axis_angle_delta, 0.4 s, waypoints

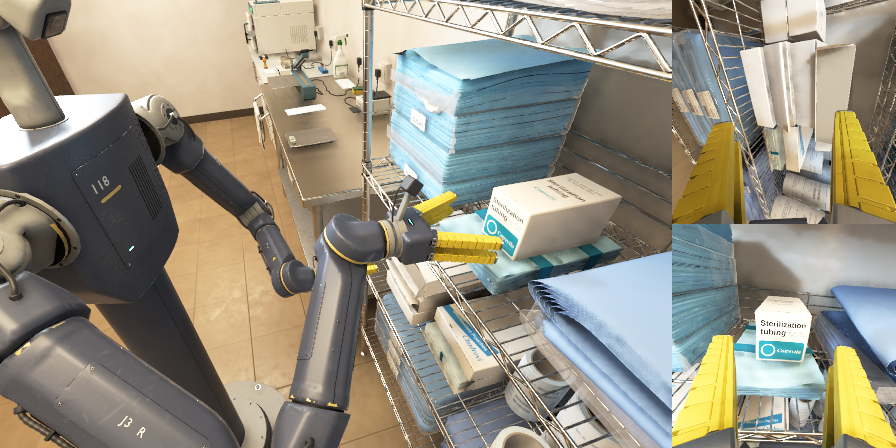R 714 -35 1173, 96 26 -6, 27 -96 0, 110. L 542 175 793, 88 26 -39, 38 11 92, 110. Camera 488 -506 1547, -3 79 -61, 100 1 -4

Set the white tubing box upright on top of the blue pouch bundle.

right position: -3.2 -0.9 0.3; rotation: 0.21 -0.12 -0.97 0.1; gripper: 11.0
left position: 0.0 0.0 0.0
